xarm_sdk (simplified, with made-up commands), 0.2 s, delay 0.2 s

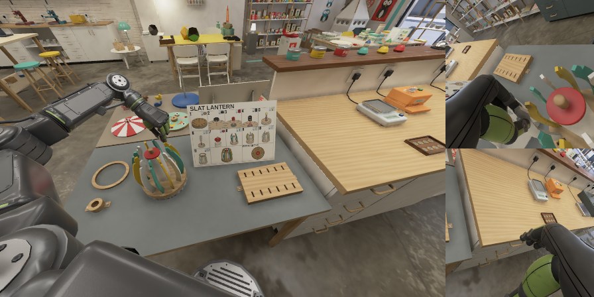R 351 -340 1197, 1 0 -100, 97 -25 1, 96, tips 15 -12 123, 21 106 124, 4 106 125, -13 107 122, -28 104 102. L 447 378 1015, 3 -9 -100, 6 99 -9, 0, tips 15 -38 124, 16 -53 126, 6 -45 63, -10 -43 56, -22 -42 50. Base. Head 17 46. Camera 99 24 1409, 67 21 -72, 30 -96 0
right.set_servo_cartesian([350.7, -340.0, 1196.7, 179.5, 0.1, 75.3])
right.set_gripper_position(850)
right.move_thumb(15.0, -12.1, 123.1)
right.move_index(21.1, 105.7, 124.2)
right.move_middle(4.0, 106.3, 125.3)
right.move_ring(-12.5, 106.7, 121.6)
right.move_little(-28.1, 104.4, 102.2)
left.set_servo_cartesian([447.0, 378.4, 1015.0, -174.8, 1.7, 176.9])
left.set_gripper_position(0)
left.move_thumb(15.2, -37.7, 124.0)
left.move_index(16.2, -53.4, 125.9)
left.move_middle(6.2, -44.8, 63.0)
left.move_ring(-10.3, -42.7, 55.5)
left.move_little(-22.0, -41.8, 50.5)
base.move(0.0, 0.0, 0.0)
head.move(17.2, 45.8)

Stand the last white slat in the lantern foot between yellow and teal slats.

right.set_servo_cartesian([350.8, -340.0, 1196.7, 179.5, 0.1, 75.3])
right.move_thumb(14.9, -12.0, 123.1)
left.set_servo_cartesian([448.6, 382.0, 1013.5, -174.3, 1.8, 178.7])
left.move_thumb(17.4, -50.0, 119.9)
left.move_index(18.6, -40.4, 121.0)
left.move_ring(-10.6, -42.2, 56.1)
left.move_little(-21.6, -41.8, 50.5)
base.move(-0.2, 0.1, 0.0)
head.move(17.1, 45.8)
